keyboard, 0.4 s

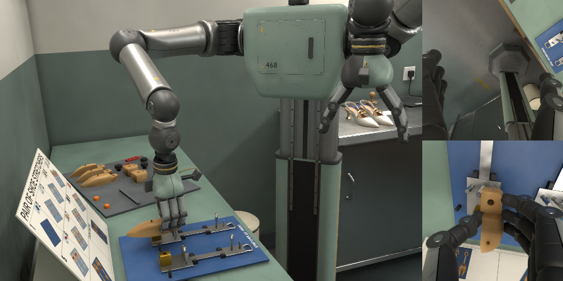R -135 503 969, -5 100 8, 49 10 -87, 21, tips 0 -20 144, 23 20 146, 0 19 146, -23 20 146. L 288 222 780, 0 100 0, -89 0 45, 126, tips 0 76 145, 23 -74 147, 0 -74 147, -23 -74 147. Base. Camera 1429, -1 29 96, 100 4 0

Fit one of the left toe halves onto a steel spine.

R> f5 x15
